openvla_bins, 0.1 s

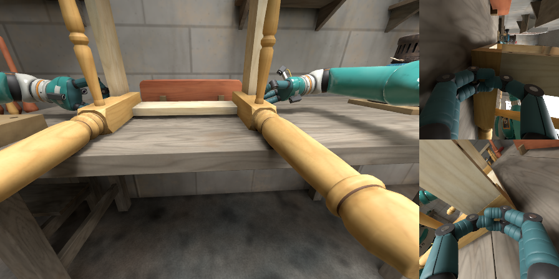R 138 -131 472, -97 24 -6, 0 24 97, 0, tips 0 -2 124, 12 1 127, -12 1 127. L -281 -114 447, 98 10 20, 18 -89 -43, 0, tips 0 3 124, 12 0 126, -12 0 127. Base. Head -5 23. Camera 796, 0 -92 -39

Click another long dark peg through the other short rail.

128 128 128 128 128 128 0 128 128 128 128 128 128 128 128 128 128 128 128 128 128 128 0 128 128 128 128 128 128 128 128 128 128 128 128 128 128
